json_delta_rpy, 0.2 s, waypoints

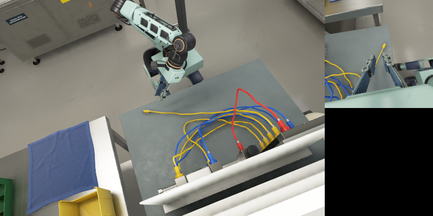R 313 -205 143, 0 -56 -83, -100 -2 1, 24. Camera 803 -270 934, -47 5 -88, 45 87 -19

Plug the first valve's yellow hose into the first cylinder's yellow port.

{"arm": {"position": {"x": -21.5, "y": -29.3, "z": -23.0}, "rotation": {"roll": 1.0, "pitch": 0.0, "yaw": -7.0}}}
